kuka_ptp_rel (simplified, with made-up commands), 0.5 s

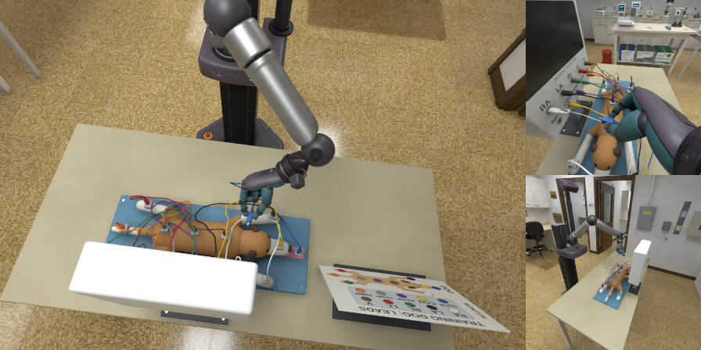R joints -9 49 36 78 104 -86 -7, 640 140 280, 58 -9 -81, -15 -99 1, 1, tips 17 36 124, 16 58 125, 7 45 63, -10 43 56, -22 42 51. Torso joints 757. Base. Camera 920 159 1079, -44 0 -90, -12 99 5

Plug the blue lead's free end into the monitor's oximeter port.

PTP_REL {A1 -3.91, A2 13.00, A3 -2.40, A4 -17.26, A5 -4.26, A6 3.27, A7 -6.41}
GRIP(0.0)
SET_thumb({thumb_x 0.0, thumb_y 2.0, thumb_z -1.0})
SET_index({index_x -0.2, index_y -2.1, index_z -1.0})
